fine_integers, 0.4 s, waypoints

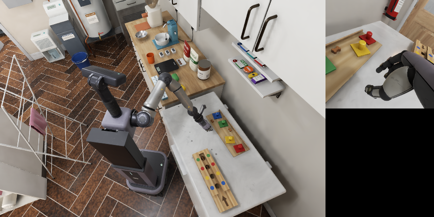R 197 -574 92, 23 -35 -91, -79 -61 3, 19, tips 12 17 104, 13 61 105, 6 37 62, -8 34 55. Base. Camera -449 -487 1267, 54 20 -82, 18 -98 -12
19749,-57443,9218,25775,-12639,5501,1941,1221,1704,10425,1255,6149,10483,551,3662,6231,-809,3358,5542,0,0,0

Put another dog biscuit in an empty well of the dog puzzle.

27906,-57300,7118,26088,-12296,5589,1945,1204,1709,10426,1253,6149,10578,550,3669,6248,-811,3357,5553,4,5,1
